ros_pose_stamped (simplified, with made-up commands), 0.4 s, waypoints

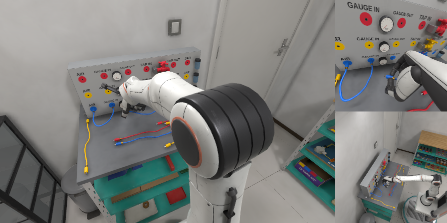R 691 62 68, 24 33 -91, 81 -59 -1, 0, tips 25 50 153, 26 79 156, 9 64 89, -14 61 80, -31 59 72. Base. Head -23 38. Camera 20 122 586, 72 -31 -62, -40 -92 0
pose: {position: {x: 0.6913, y: 0.0620, z: 0.0677}, orientation: {x: -0.873, y: -0.442, z: -0.185, w: 0.098}}
gripper: {position: 0.0000}
thumb: {thumb_x: 0.0251, thumb_y: 0.0505, thumb_z: 0.1534}
index: {index_x: 0.0261, index_y: 0.0788, index_z: 0.1558}
middle: {middle_x: 0.0094, middle_y: 0.0636, middle_z: 0.0888}
ring: {ring_x: -0.0141, ring_y: 0.0605, ring_z: 0.0798}
little: {little_x: -0.0313, little_y: 0.0595, little_z: 0.0725}
base: {forward: 0.0000, left: 0.0000, turn_left: 0.000}
head: {pan: -0.409, tilt: 0.672}

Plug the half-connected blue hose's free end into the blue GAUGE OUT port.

pose: {position: {x: 0.7293, y: 0.0404, z: 0.0587}, orientation: {x: -0.948, y: -0.211, z: -0.215, w: 0.104}}
thumb: {thumb_x: 0.0263, thumb_y: 0.0616, thumb_z: 0.1487}
index: {index_x: 0.0282, index_y: 0.0678, index_z: 0.1502}
middle: {middle_x: 0.0094, middle_y: 0.0637, middle_z: 0.0887}
ring: {ring_x: -0.0143, ring_y: 0.0609, ring_z: 0.0797}
little: {little_x: -0.0308, little_y: 0.0595, little_z: 0.0724}
base: {forward: 0.0001, left: 0.0000, turn_left: 0.000}
